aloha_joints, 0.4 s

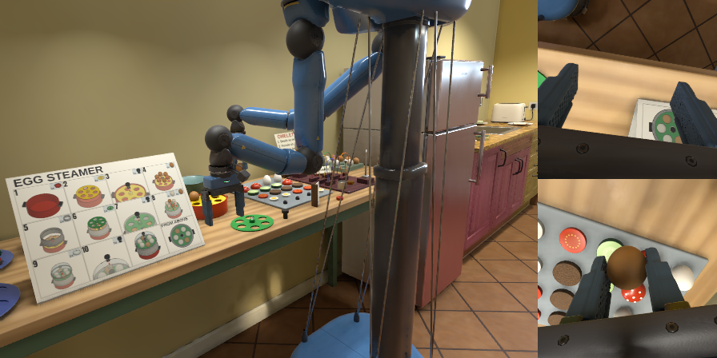R joints -44 43 56 0 -100 102, 503 196 143, -1 -1 -100, 84 54 -1, 37. L joints 82 -6 122 0 -115 -82, 121 513 107, 0 1 -100, 0 100 1, 94. Torso joints 809. Base. Camera -673 974 446, 76 -60 -25, -63 -78 -5
[1.433, -0.113, 2.124, -0.001, -2.005, -1.434, 1.00, -0.771, 0.749, 0.982, 0.002, -1.744, 1.777, 0.39, 0.809, 0.000, 0.000, 0.000]

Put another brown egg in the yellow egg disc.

[1.436, -0.100, 2.102, 0.000, -2.001, -1.437, 1.00, -0.778, 0.765, 0.949, -0.002, -1.730, 1.784, 0.35, 0.809, 0.000, 0.016, 0.000]
